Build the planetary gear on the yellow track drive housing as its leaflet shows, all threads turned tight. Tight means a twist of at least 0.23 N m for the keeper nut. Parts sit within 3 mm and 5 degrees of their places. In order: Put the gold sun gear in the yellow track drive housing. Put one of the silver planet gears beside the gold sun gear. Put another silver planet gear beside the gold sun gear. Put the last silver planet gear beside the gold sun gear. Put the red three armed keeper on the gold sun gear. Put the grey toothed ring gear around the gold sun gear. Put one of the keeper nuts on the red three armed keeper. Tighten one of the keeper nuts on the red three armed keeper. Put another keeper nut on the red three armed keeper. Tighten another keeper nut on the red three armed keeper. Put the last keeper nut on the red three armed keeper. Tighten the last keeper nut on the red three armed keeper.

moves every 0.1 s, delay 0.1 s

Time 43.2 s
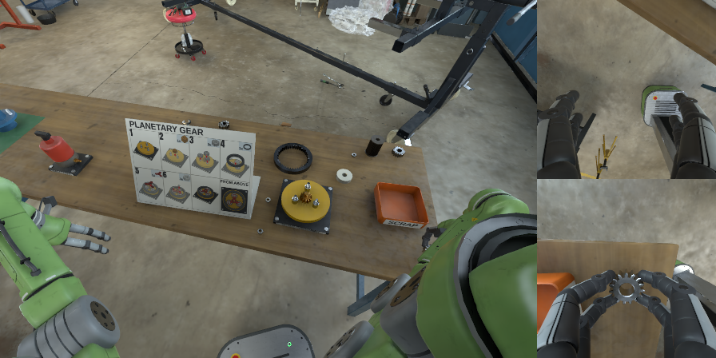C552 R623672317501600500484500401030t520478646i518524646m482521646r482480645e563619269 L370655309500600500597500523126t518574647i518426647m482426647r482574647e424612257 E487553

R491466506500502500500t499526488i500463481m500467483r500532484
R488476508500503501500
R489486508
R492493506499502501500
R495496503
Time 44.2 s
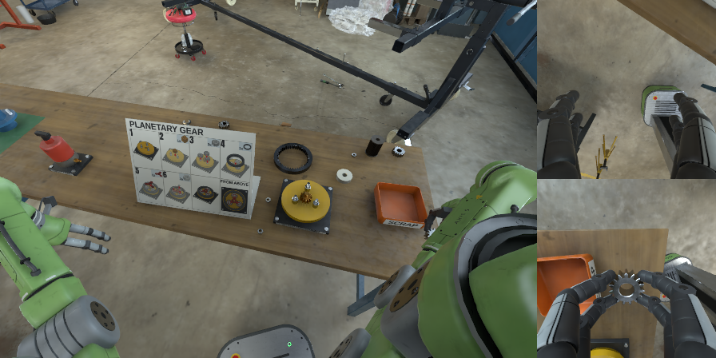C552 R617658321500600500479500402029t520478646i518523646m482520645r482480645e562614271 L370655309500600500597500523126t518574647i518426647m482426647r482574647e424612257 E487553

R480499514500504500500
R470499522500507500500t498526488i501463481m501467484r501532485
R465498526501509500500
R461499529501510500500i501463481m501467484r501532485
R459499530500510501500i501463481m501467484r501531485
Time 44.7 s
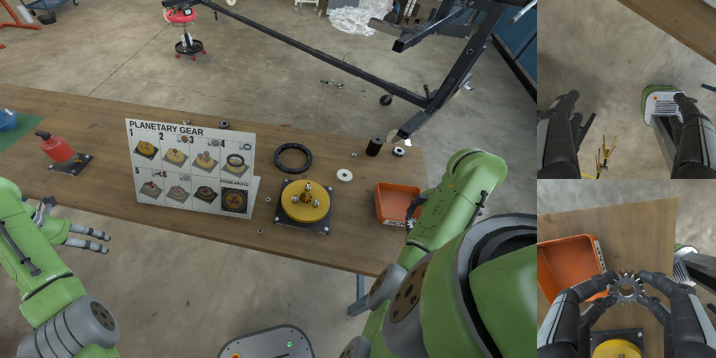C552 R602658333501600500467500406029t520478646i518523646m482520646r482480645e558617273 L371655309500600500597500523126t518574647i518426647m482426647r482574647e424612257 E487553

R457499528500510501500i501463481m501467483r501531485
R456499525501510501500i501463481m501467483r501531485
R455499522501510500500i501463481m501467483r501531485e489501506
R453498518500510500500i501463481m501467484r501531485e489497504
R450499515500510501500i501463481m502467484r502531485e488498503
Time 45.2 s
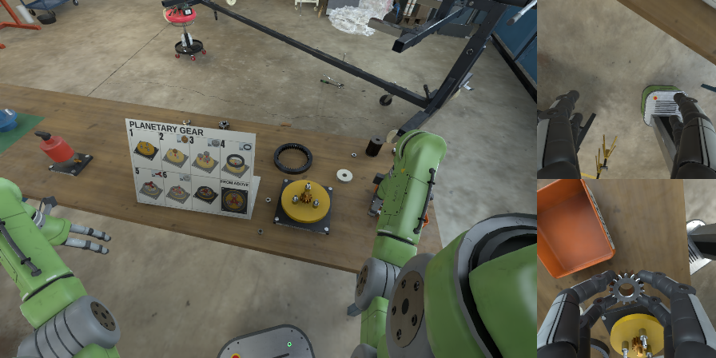C552 R581659345501600500451500413029t520478646i518523646m482520646r482480645e554618276 L370656309500600500597500523126t518574647i518426647m482426647r482574647e424613257 E487553

R450499513501510501500i502463481m502467483r502531485e489499503
R451499512501509501500i502463481m502467483r502531485e489499504
R451499512500509501500i502463481m502467484r502531485
R452499512500510501500i502463481m502468484r502531485
R455500512500509501500i502463481m502468484r502531485
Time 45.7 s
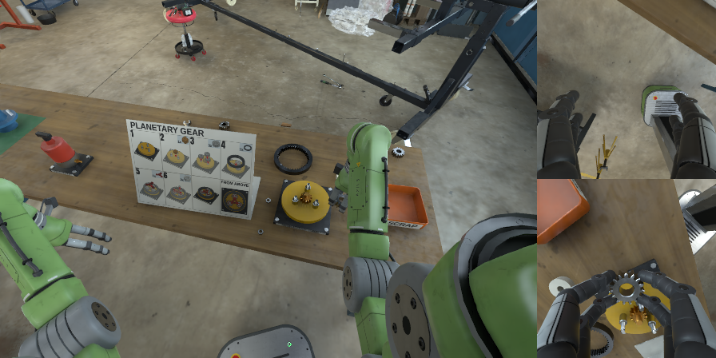C552 R552659353501600499435500424029t520478646i518523646m482520646r482480645e547618280 L371657309500600500597500523126t518574647i518426647m482426647r482574647e424613257 E487553

R463501510501507501500i502463481m502467484r502531485
R472503507501506501500i502463481m502467484r502531486
R484504503i502463481m502467484r502531486
R493504501i502463481m502467484r502531486
R499503500i502463481m502468484r502531485
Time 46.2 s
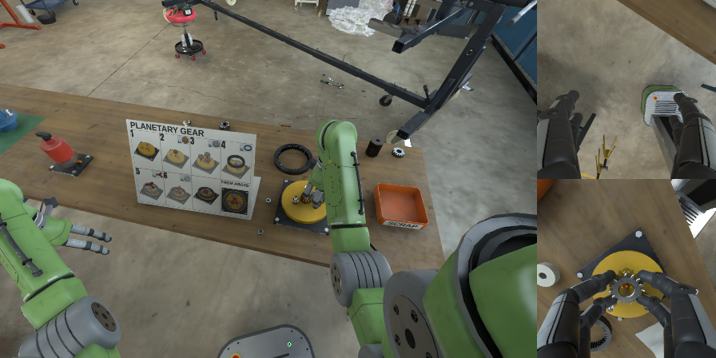C552 R539661356500600500429500430029t520478646i518523646m482520646r482480645e544621283 L371657309500600500597500523126t518574647i518426647m482426647r482574647e424613256 E487553

R501502499500501500500i502463481m502468484r502531485
R501501499i502463480m502468483r502531485
Ri502463480m502468483r502531485
Ri502463481m502468484r502531485
Ri502464481m502468484r502531485
Ri502464481m502468484r502531485
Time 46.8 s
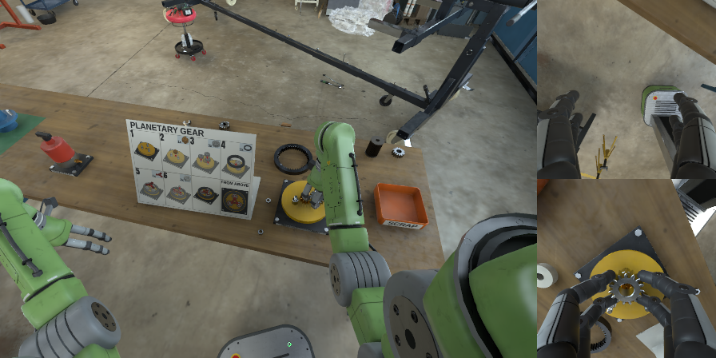C552 R539662357500600500428500430029t520478646i518523646m482520645r482480645e543621283 L371657309500600500597500523126t518574647i518426647m482426647r482574647e424613256 E487553

Ri502464481m502468484r502531485
Ri502464481m503468484r503531485
Rt498526488i503464481m503468484r503531485
R501500499i503463481m503468484r503531485
R501507499500499500500i503463481m503468484r503531485
R502514498i503463481m503468484r503531485
R502515498i503463481m503468484r503531485
R501512499i503463481m503468484r503531485
R500510499i503463481m503468484r503531485
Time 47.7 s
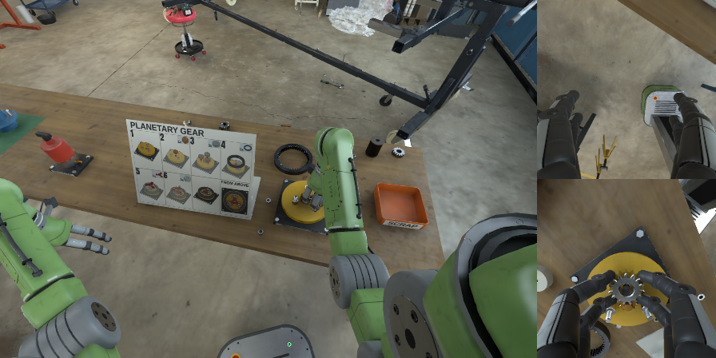C552 R539668356500600499429500430029t519478646i518523646m482520645r482480645e544625282 L371657309500600500597500523126t518574647i518426647m482426647r482574647e424613256 E487553

R500510499i503463481m503468484r503531485
R501509499i503463481m503468484r503531485
R501507499i503463481m503468484r503531485
R501505499i503463481m503468484r503531485
R500503499i503463481m503468484r503531485
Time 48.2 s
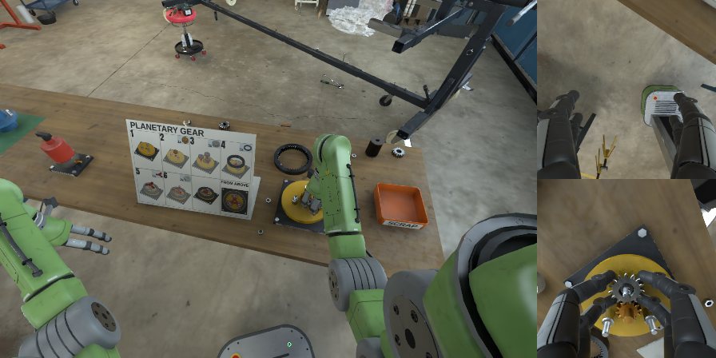C552 R539673356500600499429500430029t519478646i518523646m482520645r482480645e544627281 L371657309500600500597500523126t518574647i518426647m482426647r482574647e424613256 E487553

Ri503463481m503468484r503531485
Ri503463481m503468484r503531485
Ri503463481m503468484r503531485
Ri503463481m503468484r503531485
Ri503463481m503468484r503531485
Ri503463481m503468485r503531486
Rt499520492i503471488m503475490r503524491
Rt499507498i501489497m501491498r501509498
R501501499t500499500i500501500m500501500r500499500
R501501499t500499500
Rt500499500i500501500m500501500r500499500
Rt500499500i500501500m500502500r500498500
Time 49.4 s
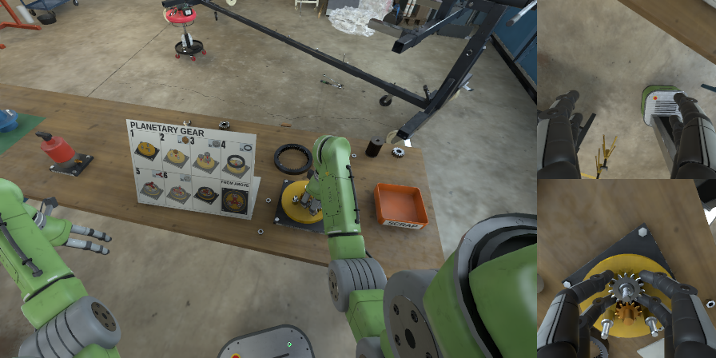C552 R539673357500600500429500430036t520475646i518526646m482522646r482478646e544627281 L371657309500600500597500523126t518574647i518426647m482426647r482574647e424613257 E487553

Rt499495500i500505500m500507500r500493500
Rt499492500i500508500m500511500r500489501
Rt499493500i500506500m500512500r500488501
Rt499497500i500503500m500506501r500493501
Rm500501500r500498500
Rt500501500r500501500
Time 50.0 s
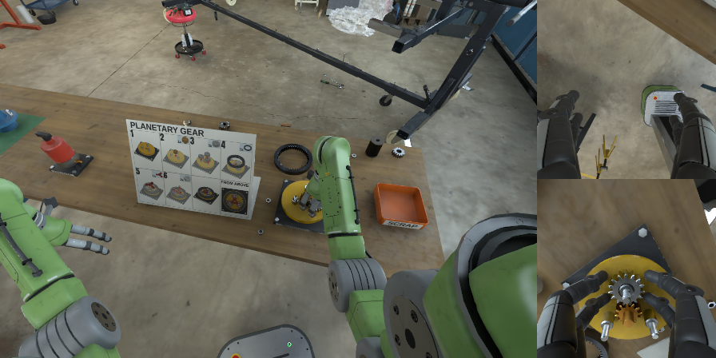C552 R539674356500600500429500430050t519467646i518533646m482534646r482467647e544627281 L371656309500600500597500523126t518574647i518426647m482426647r482574647e424613257 E487553

Rm500498500
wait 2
R500488499
R500476499
R500471499
R501474498
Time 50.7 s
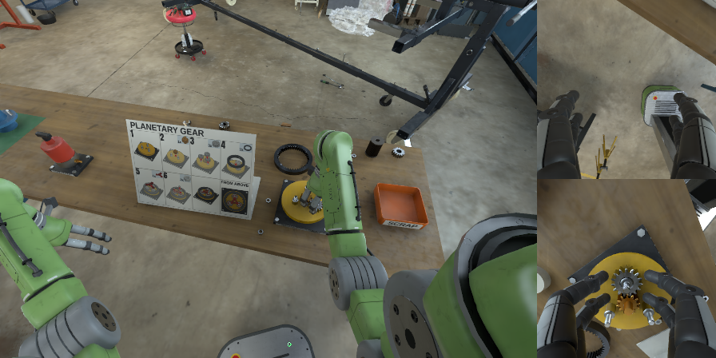C552 R539667356500600500429500430049t519468646i518533646m482532646r482467647e544625282 L371657309500600500597500523126t518574647i518426647m482426647r482574647e424613256 E487553

R501481499
R500488499
R500494500
R501497499
R501498499e500495500 Le500501501
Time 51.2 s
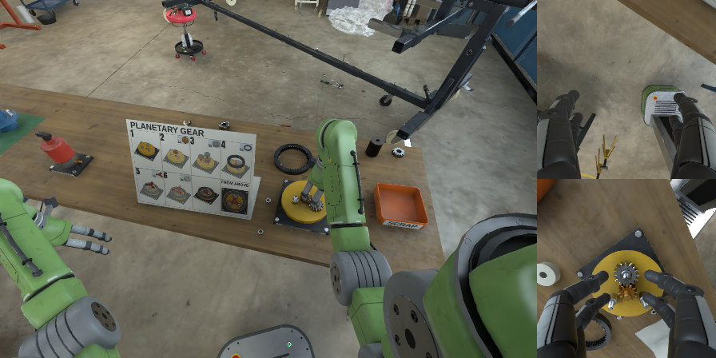C552 R539660356500600500429500430049t519468646i518533646m482532646r482467647e544620283 L371657309500600500597500523126t518574647i518426647m482426647r482574647e424613257 E487553

hold
hold
hold
hold
B504494500
B510484499
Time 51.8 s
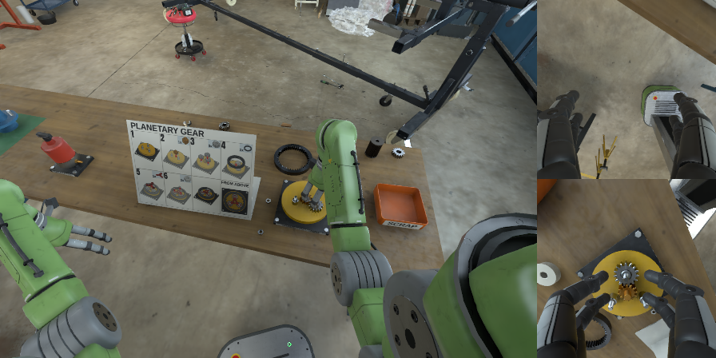C552 R539660356500600500429500430049t519468646i518533646m482532646r482467647e544620283 L371657309500600500597500523126t518574647i518426647m482426647r482574647e425614257 E487553

B517472498
B524462498
B529453498
R504502503 B532448497
B534446496
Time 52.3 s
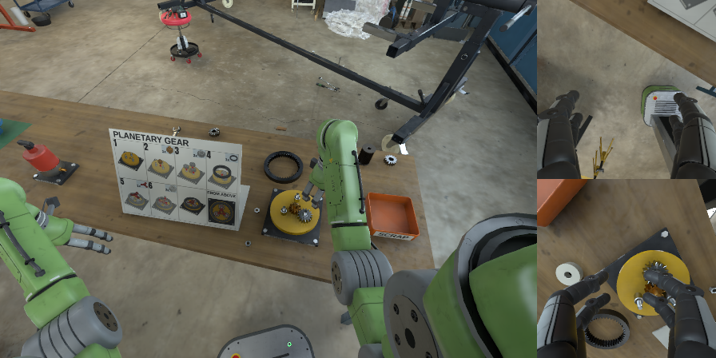C552 R540660357500600500429500430049t519468646i518533646m482532646r482467647e547620286 L372657310500600500597500523126t518574647i518426647m482426647r482574647e428613260 E487553

B534446497
B532449497
B528455498
B523464498
B516473499
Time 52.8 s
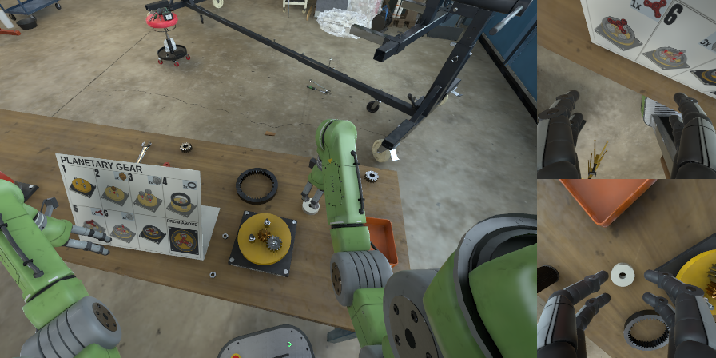C552 R539661356500600499429500430049t519468646i518533646m482532646r482467647e544620283 L370657308500600500597500523126t518574647i518426647m482426647r482574647e425613257 E487553

B509485499
hold
hold
hold
hold
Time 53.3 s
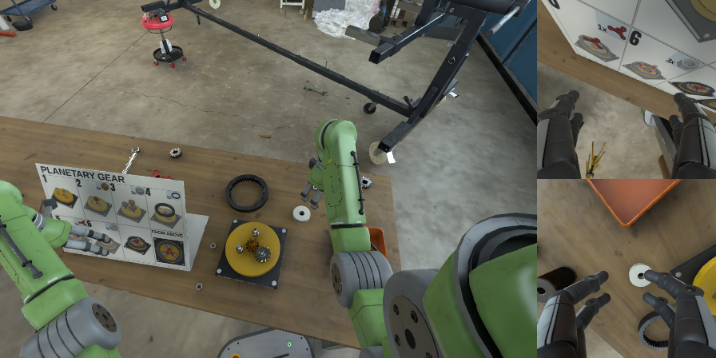C552 R539660356500600500429500430049t519468646i518533646m482532646r482467647e543620282 L370657308500600500597500523126t518574647i518426647m482426647r482574647e423614256 E487553

hold
hold
hold
hold
hold
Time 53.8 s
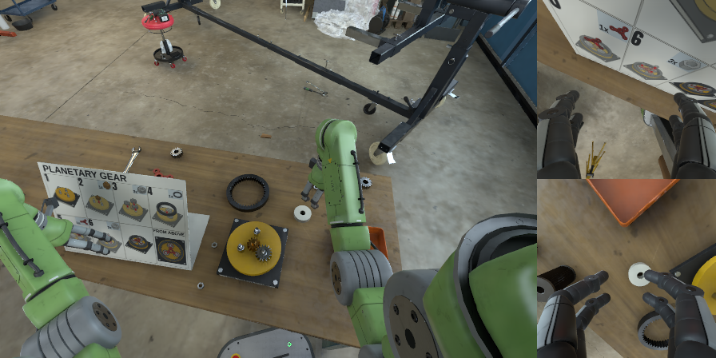C552 R539661356500600499429500430049t519468646i518533646m482532646r482467647e543620282 L370657309500600500597500523126t518574647i518426647m482426647r482574647e424613256 E487553

hold
R511499505500496500500t500498500i500501500m500502500r500499500
R523500513500491500500
R535500520500487500500
R542500524500485500500
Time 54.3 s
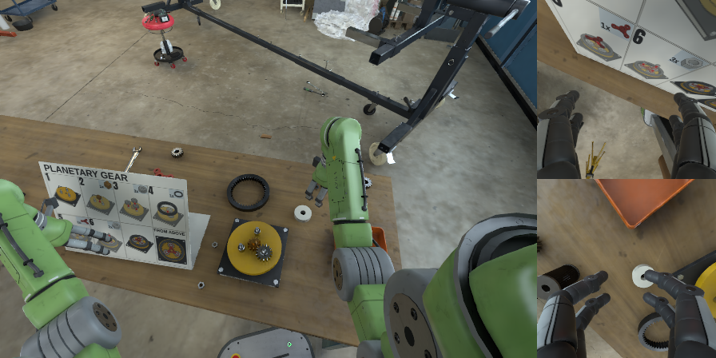C552 R545660360500600499435500424051t519466646i518533646m482533646r482467646e546618288 L371657309500600500597500523126t518574647i518426647m482426647r482574647e424613257 E487553

R546499526501483500500
R547499527501482500500
R547498527501482500500
R547498527501482500500
R547500527501482499500
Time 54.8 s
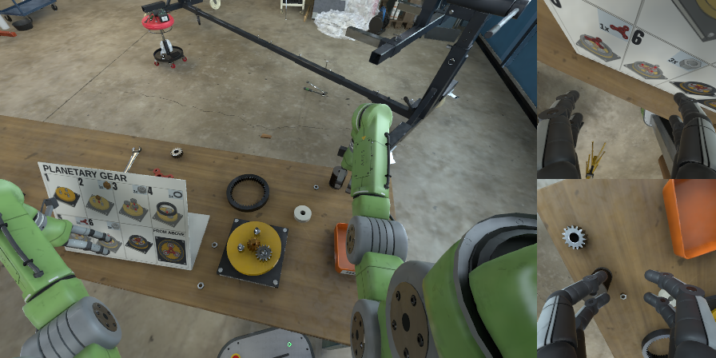C552 R569660374499600499462498408051t519466646i518533646m482533646r482467646e556611302 L371657309500600500597500523126t518574647i518426647m482426647r482574647e424613256 E487553

R546502526502482499500
R542510524502484499500
R536518520502486500500
R523524512501491500500
R510526505501496499500
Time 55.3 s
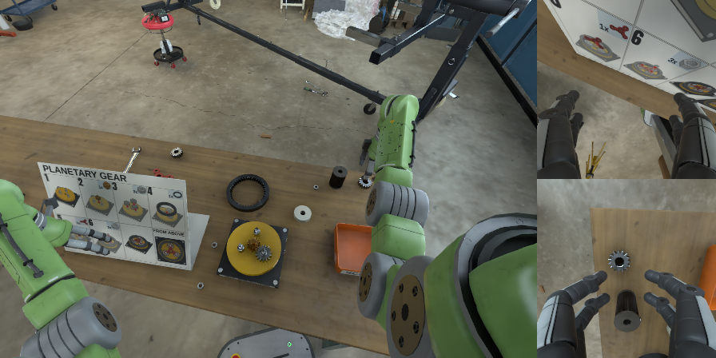C552 R589665386499600499488499401051t519466646i518533646m482533646r482467646e565605313 L371657309500600500597500523126t518574647i518426647m482426647r482574647e424613256 E487553

R502521501
R499513499502500499500
R499505499
R499503498
hold
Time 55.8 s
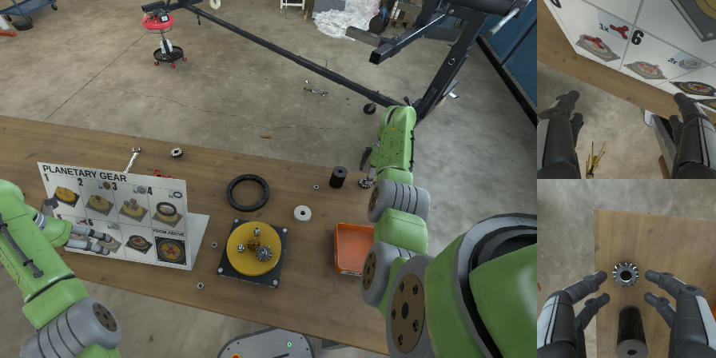C552 R592674388500600500491500400051t519466646i518533646m482533646r482467646e566608315 L371657309500600500597500523126t518574647i518426647m482426647r482574647e424613256 E487553

R500501499
hold
hold
hold
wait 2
R499499498
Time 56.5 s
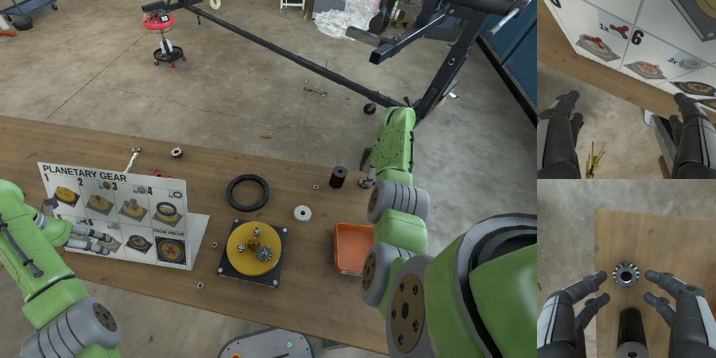C552 R592675388500600500491500400051t519466646i518533646m482533646r482467646e566608315 L371657309500600500597500523126t518574647i518426647m482426647r482574647e424613256 E487553

hold
hold
hold
R501507499
R502516499
R501519499
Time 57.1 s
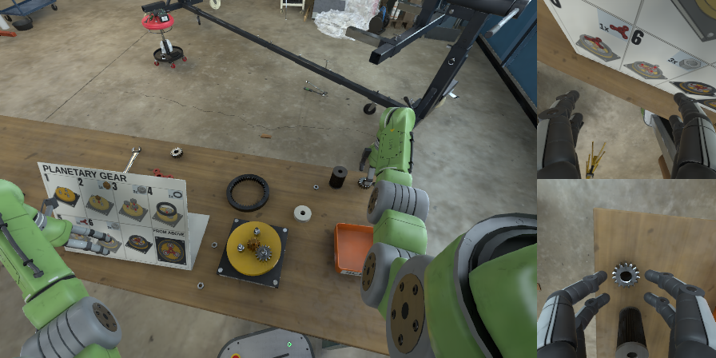C552 R592676388500600500491500400051t519466646i518533646m482533646r482467646e566608315 L371657309500600500597500523126t518574647i518426647m482426647r482574647e424613256 E487553

R500516499
R500512499
R500508499
R500503499
hold
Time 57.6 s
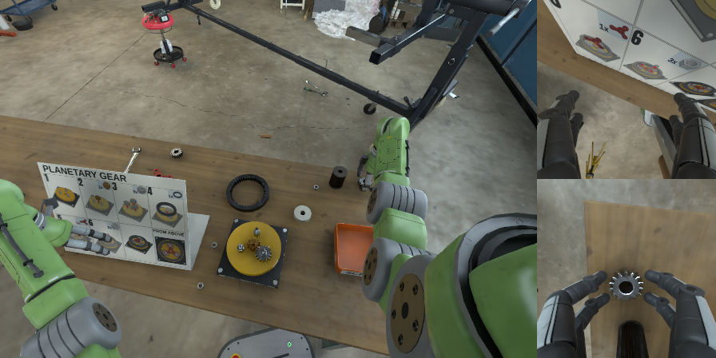C552 R592684388500600500491500400051t519466646i518533646m482533646r482467646e566610316 L371657309500600500597500523126t518574647i518426647m482426647r482574647e424613256 E487553

R500500499
hold
hold
hold
Rt500505500i500495500m500495500r500505500
Rt500511500i500489500m500489500r500511500
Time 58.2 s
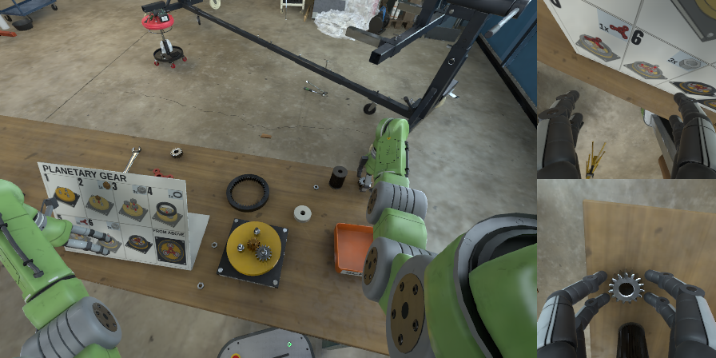C552 R592685388500600500491500400050t519467646i518533646m482533646r482467646e566610316 L371657309500600500597500523126t518574647i518426647m482426647r482574647e424613256 E487553

Rt500512500i500489500m500489500r500512500
Rt500512500i500489500m500488500r500512500
Rt500501500i500499500m500495500r500501500
Rt500510496i500485495m500486495r500513495
Rt500520491i500470487m500473488r500526488
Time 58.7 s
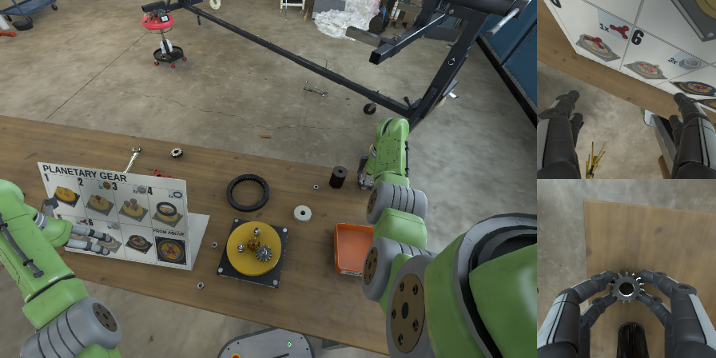C552 R592684388500600500491500400034t519475647i518525647m482523647r482477647e566610316 L371657309500600500597500523126t518574647i518426647m482426647r482574647e424613256 E487553

Rt500528487i500461480m500464481r500536481
R500494499i500462481m500468484r500533484
R499485499t499520492i500470488m500476490r500524490
R499473499t498518494i500474490m500479492r500522492
R499463498t498519493i500472489m500477491r500524491
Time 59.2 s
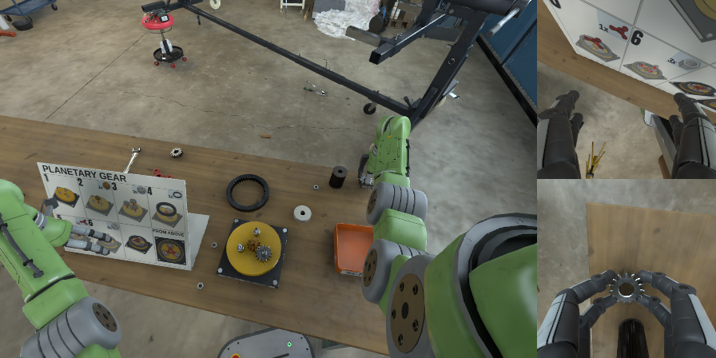C552 R592679388500600500491500400030t520477646i518523646m482520645r482480645e566610315 L370657309500600500597500523126t518574647i518426647m482426647r482574647e424613256 E487553

R498459497t498522491i500468485m500473488r500527488
R494458495500498500500t499525489i500465483m500470486r500531485
R490465494499496500500t499526488i500463481m500468484r500532484
R487476492499495500500i500463482
R487486492499495500500
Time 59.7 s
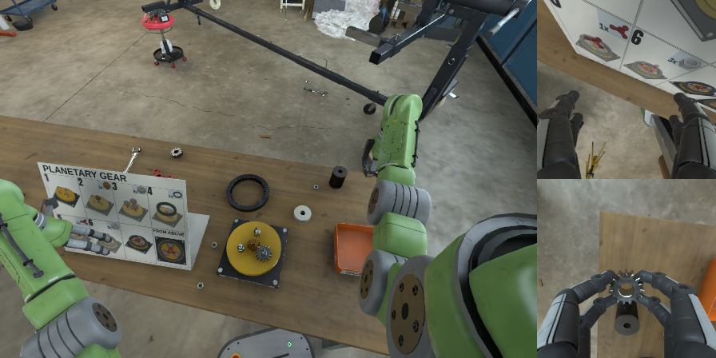C552 R588661386501600500496500400030t520478645i518523646m482520645r482480645e564605312 L371657309500600500597500523126t518574647i518426647m482426647r482574647e424613256 E487553

R490492494499496500500
R494495496
R497498497500499501500
R499498498500499501500
hold
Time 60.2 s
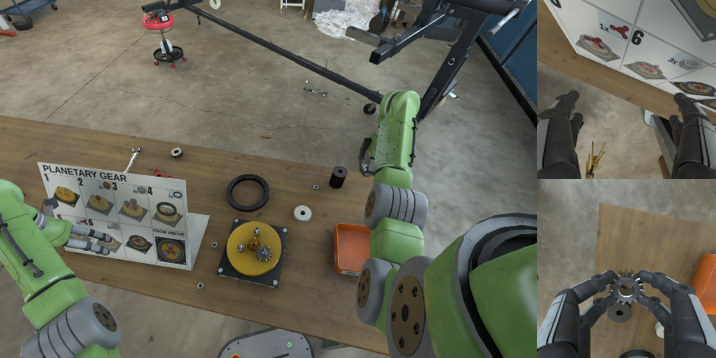C552 R585660384500600500500500400030t520478645i518523646m482520645r482480645e563605311 L371657309500600500597500523126t518574647i518426647m482426647r482574647e424613256 E487553

hold
hold
R488498492500495500500
R475498485500490500500
R463499478500486500500
R456498474500483500500e478507473 Le499501501
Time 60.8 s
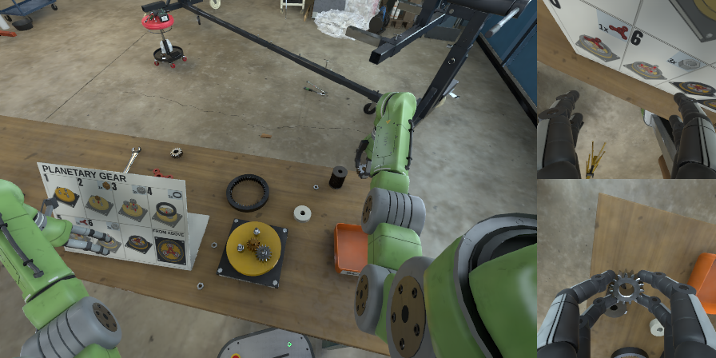C552 R580660381500600500507500400030t520478645i518523646m482520645r482480645e560607307 L370657309500600500597500523126t518574647i518426647m482426647r482574647e424613256 E487553

R452499472500481500500t498525489i501463482m501469485r501532485
R451499472500481500500
R450500471499481500500
R450499471499480500500i501463481m501468485r501531485
R451499472499480501500
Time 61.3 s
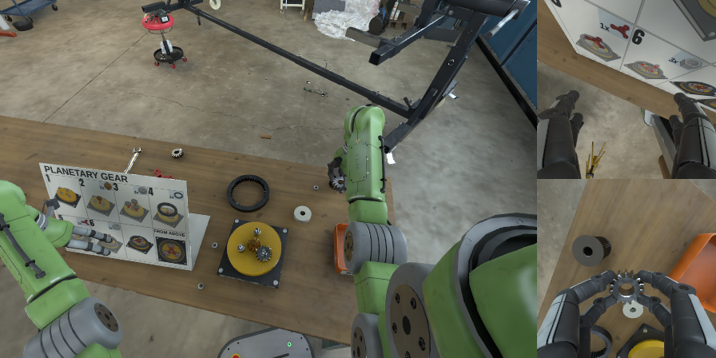C552 R557660368501600501539500408030t519478645i518523646m482520645r482480645e549612292 L371658309500600500597500523126t518574647i518426647m482426647r482574647e424615257 E487553

R451500472499480501500i501463481m501468485r501531485
R451500471499480501500i501463481m501469485r501531485
R451499471499481500500i501463481m501469485r501531485
R451499472500481500500i501463481m501469485r501531485e490505482
R450499472500480501500i501463481m501469485r501531485e491506484
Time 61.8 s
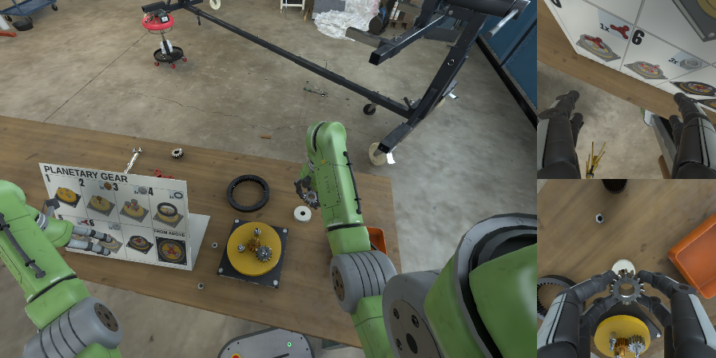C552 R528660352501600501571500430030t519478646i518523646m482520645r482480645e541614277 L371658309500600500597500523126t518574647i518426647m482426647r482574647e424615257 E487553

R451500471499480501500i501463481m501469485r501531485e492507488
R451499472499480501500i501463481m501469485r501531485e492504491
R452500472499481501500i501463481m501469485r502531485e491502492
R453499473499482501500i501463481m502469485r502531485e491500494
R460501476500484501500i502463481m502469485r502531485
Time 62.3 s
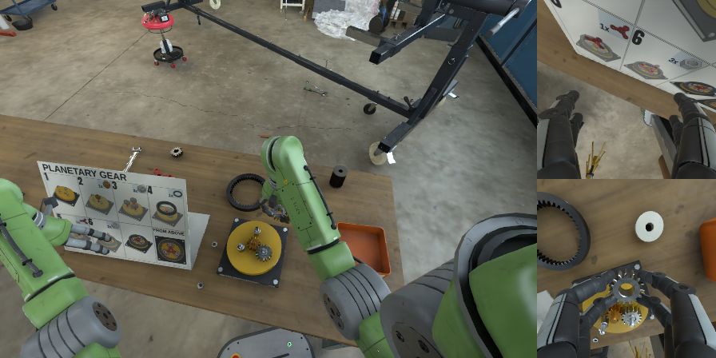C552 R503659338501600500591499459030t519478646i518523646m482520645r482480645e536615271 L371656309500600500597500523126t518574647i518426647m482426647r482574647e424614257 E487553

R468503480500487501500i502463481m502469485r502531485
R480505487499491501500i502463481m502469485r502531485
R490505493i502463481m502469485r502531485
R497505498500498501500i502463481m502469485r502531485
R500503499i502463481m502469485r502531485
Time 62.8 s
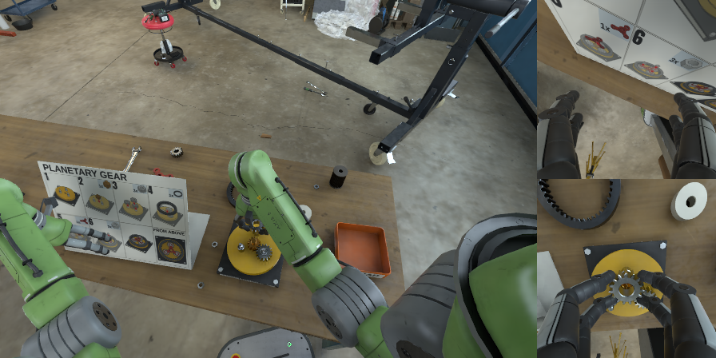C552 R490661331501600500597499475030t519478646i518523646m482520645r482480645e535616270 L371657309500600500597500523126t518574647i518426647m482426647r482574647e424614257 E487553

Ri502463481m502469485r502531485
Ri502463481m502469485r502531485
Ri502463481m502469485r502531485
Ri502463481m502469485r502531485
Ri502463481m502469485r502531485
Ri502463481m502469485r502531485
Ri502463481m502469485r502531485
Ri502463481m502469485r502531485
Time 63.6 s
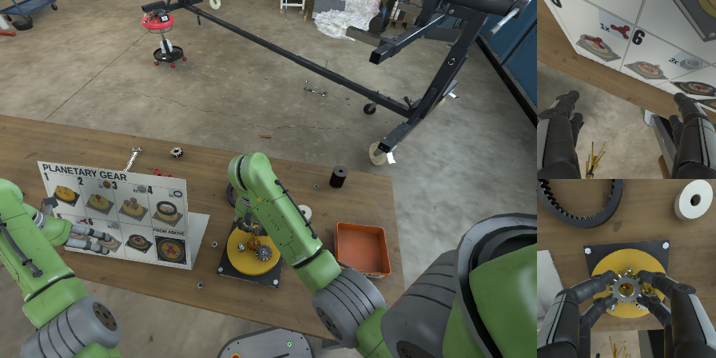C552 R490662331500600500597500475030t519478646i518523646m482520645r482480645e535617270 L371656309500600500597500523126t518574647i518426647m482426647r482574647e424614257 E487553

Ri502463481m502469485r502531485
Ri502463481m502469486r502531486
R502499500i502463481m502469486r502531486
Ri502463481m502469486r502531486
Ri502463481m502469485r502531486
Ri502463481m502469485r502531485
Ri502463481m502469485r502531485
Ri502463480m502469485r502531485
R502503499500501500500i502463480m502469485r502531485
R503510500500502500500i502463480m502469485r502531485
R503515500i502463481m502469485r502531485
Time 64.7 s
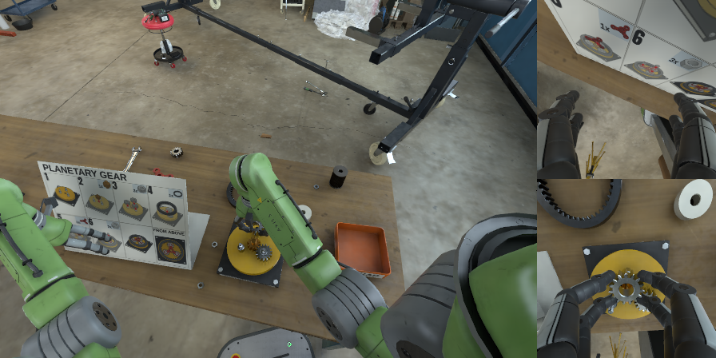C552 R491664331500600500597500474030t519478646i518523645m482520645r482480645e535618270 L371656309500600500597500523126t518574647i518426647m482426647r482574647e424614257 E487553

R502515500i502463481m503469485r503531485
R501512500i502463481m503469485r503531485
R501510499i502463481m503469485r503531485
R502510499i503463481m503469485r503531485
R501509499i503463481m503469485r503531485
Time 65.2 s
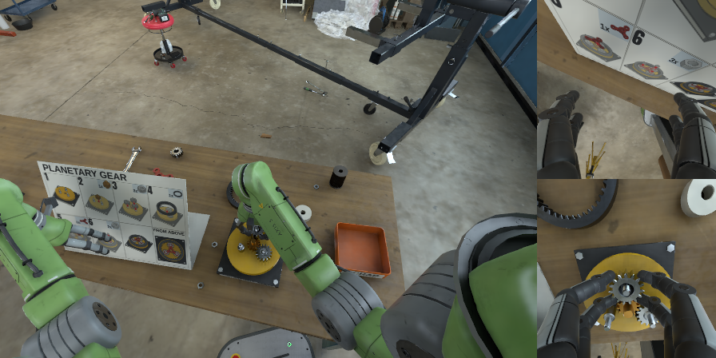C552 R491671331500600500596500474030t519478646i518523645m482520645r482480645e535621269 L371656309500600500597500523126t518574647i518426647m482426647r482574647e424614257 E487553

R501507499i503463481m503469485r503531485
R501504499i503463481m503469485r503531485
Ri503463481m503469485r503531485
Ri503463481m503469485r503531485
Ri503463481m503469485r503531485
Ri503463481m503469485r503531485
Ri503463481m503469485r503531485
Ri503463481m503469485r503531485
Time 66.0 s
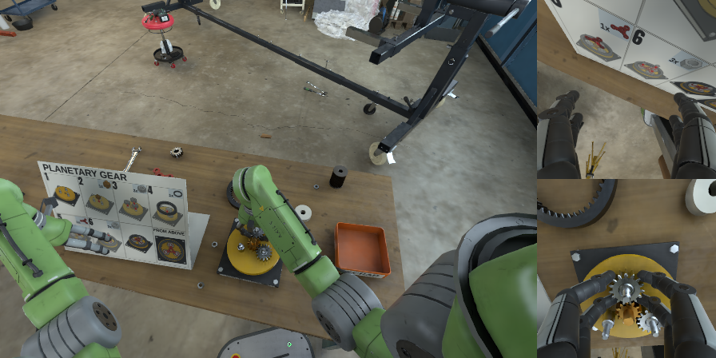C552 R491673332500600500596500474033t520476646i518525646m482521645r482479646e535622270 L371656309500600500597500523126t518574647i518426647m482426647r482574647e424614257 E487553

Ri503463481m503469485r503531485
R501501499t499513495i502480493m502483494r502516494
Rt500501500i500499500m500499500r500501500
Rt500499500i500501500m500501500r500499500
Rt500499500i500501500m500501500r500499500
Rt500499500i500501500m500502500r500498500
Rt500498500i500501500m500502500r500497500
Rt499493500i500506500m500509500r500490500
Rt499492500i500508500m500511501r500489501
Rt499495500i500506500m500511501r500488501
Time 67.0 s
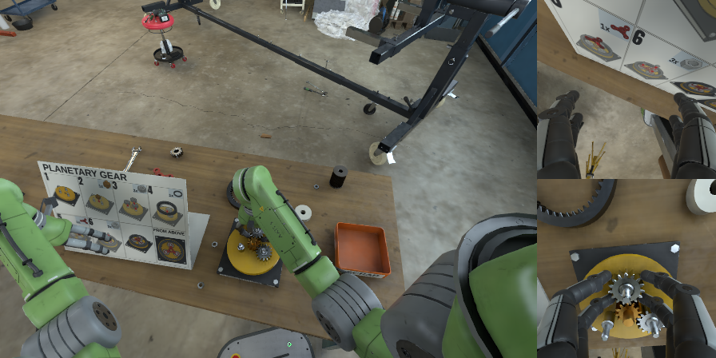C552 R491674331500600500597500474046t519469646i518530646m482529646r482471646e535622269 L371656309500600500597500523126t518574647i518426647m482426647r482574647e424614257 E487553

Ri500502501m500504501r500496501
Rt500501500
Rm500498500r500502500
Ri500499500r500502500
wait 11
R501488499 L505499497t500494500i500506500m500506500r500494500
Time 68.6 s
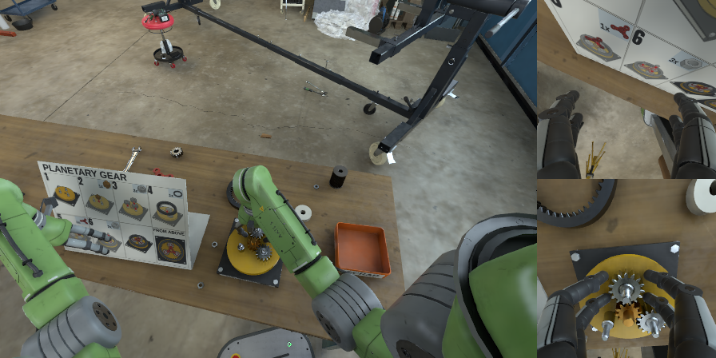C552 R491674331500600500596500474048t519468646i518532647m482532646r482468647e535622269 L371656309500600500597500523126t518574647i518426647m482426647r482574647e424614257 E487553

R501476499500501500500 L509499494t500489500i500511500m500511500r500489500
R501469499500505500500 L511499492t500488500i500512500m500512500r500488500
R502469498500510500500t500498500i500502500m500501500r500499500 L511499492t500491500i500511500m500511500r500489500
R501472499500513500500 L511499493t500493500i500511500m500511500r500489500
R501478500500515500500 L509499495t500495500i500511500m500511500r500489500
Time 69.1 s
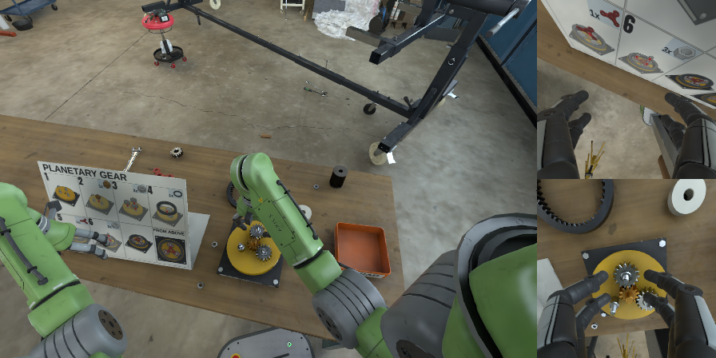C552 R491659331500600501593501462051t519467646i518533647m482533646r482467647e535616270 L375656306500600500597500523102t518559647i518442647m482442647r482558647e428614254 E487553

R501484500499513500500m500501500r500499500 L507500497t500495500i500511500m500511500r500489500
R501488500499510500500 L504500498t500494500i500511499m500511499r500489499
R501492500500507499500 Lt500493500i500511495m500511495r500489495
R501495499500504499500 Lt500492500i500512490m500512490r500488490
R501497499500502500500 Lt500491499i500513485m500513485r500487485
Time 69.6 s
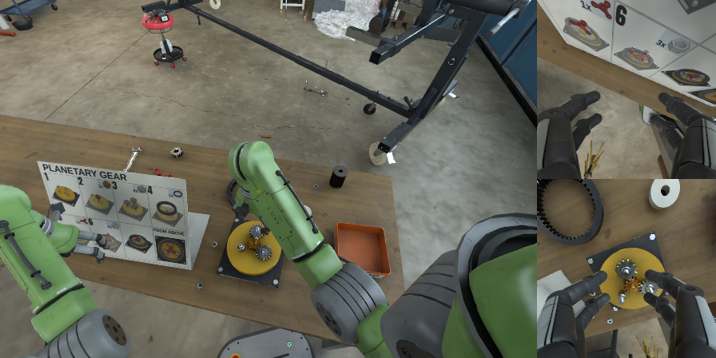C552 R491654331501600500585500447052t519466646i518534647m482533646r482467647e534613271 L377657305500600500597500523074t518550647i518460642m482460642r482540642e429615252 E487553

Lt500491495i500510488m500510488r500490488
R501499499 Lt500491492i500503493m500503493r500497493
Lt500491489i500502498m500502498r500498498
L501499499t500489489
Lt500490497i500509497m500509497r500491497
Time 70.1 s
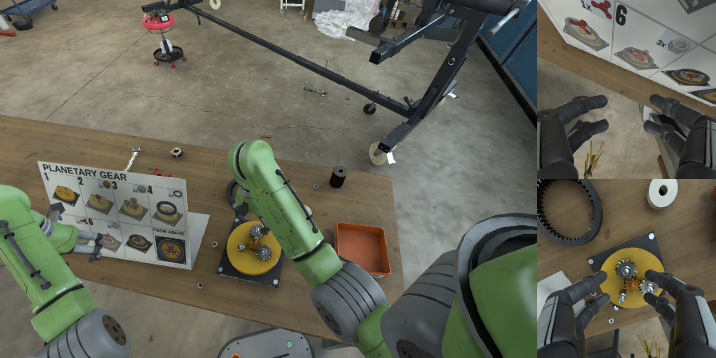C552 R491653332500600500585500447052t519466646i518534647m482533646r482467647e534613271 L377656305500600500597500523050t518534636i518469631m482469631r482531631e429615252 E487553

Lt500502502i500501500m500501500r500499500
Lt500501499
Lt500500495
Lt500495497i500506498m500506498r500494498 B494501499
Lt500491498i500515494m500515494r500485494 B483502497
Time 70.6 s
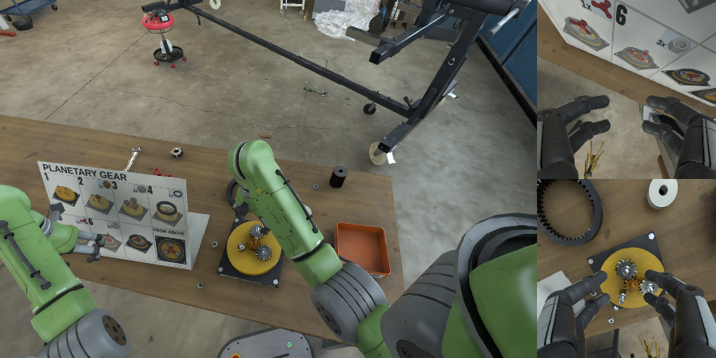C552 R491654331500600500585500447052t519466646i518534647m482533646r482467647e534613271 L377657305500600500597500523044t518531632i518471631m482471631r482529631e429614252 E487553

Lt500501500i500500499m500500499r500500499 B471504495
Lt500502498i500494502m500494502r500506502 B461505494
B452507492
B444508491
L501499499 B439509490
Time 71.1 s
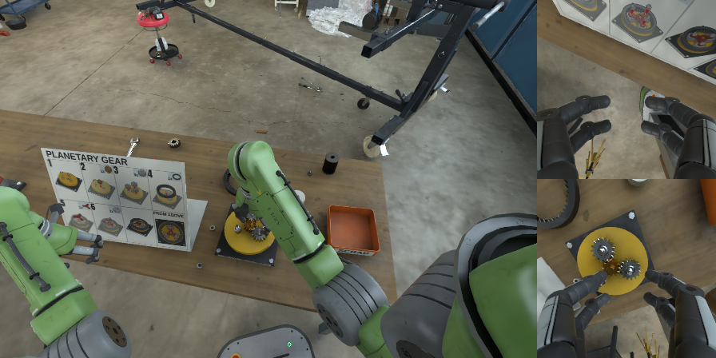C552 R491653331500600500585500447052t519466646i518534647m482533646r482467647e534613270 L377656304500600500597500523043t518530631i518471631m482471631r482529631e430614251 E487553

Li500499500m500499500r500501500 B435510489
B433511489
B432510489
B434509489
B437509490
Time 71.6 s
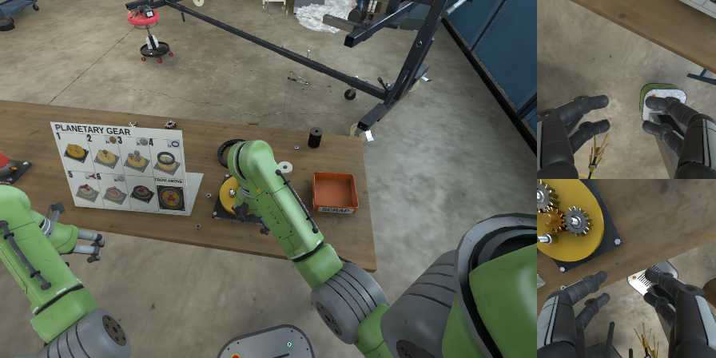C552 R491653332500600500585500447052t519466646i518534647m482533646r482467647e534613272 L377656305500600500597500523044t518530631i518470631m482470631r482530631e430614253 E487553

B443509491
B451507492
B460506493
B470504495
B481503497
